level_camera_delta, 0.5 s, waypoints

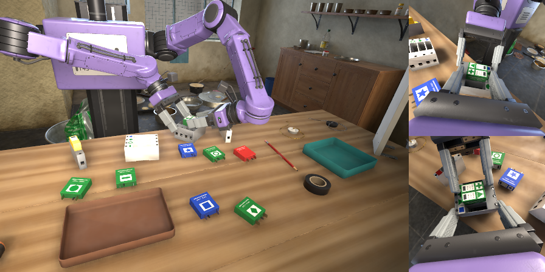R -54 343 722, 61 74 -29, -44 0 -90, 89. L -4 319 698, -83 41 39, 42 0 91, 58. Camera 382, 3 47 88, 100 -7 0

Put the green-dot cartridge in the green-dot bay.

R500500500500500500489 L497474499499502497500
